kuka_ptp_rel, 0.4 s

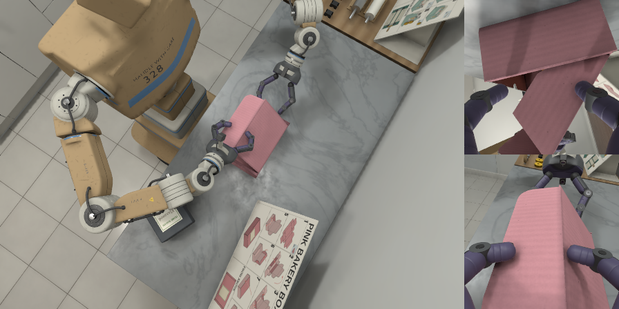R joints 83 45 -75 103 -41 27 153, 413 -51 174, -2 90 -43, 99 7 12, 48, tips 0 -33 130, 0 32 131. L joints 96 44 -102 96 -30 30 -33, 446 94 102, 4 -82 -57, 98 -8 18, 70, tips 0 43 145, 0 -43 145. Torso joints 454. Base. Camera 533 -279 1068, -10 16 -98, 84 55 0

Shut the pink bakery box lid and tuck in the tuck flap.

R: GRIP(47.1)
L: PTP_REL {A1 -2.84, A2 -2.56, A3 0.87, A4 -2.80, A5 -0.75, A6 -0.18, A7 6.20}
L: GRIP(70.0)
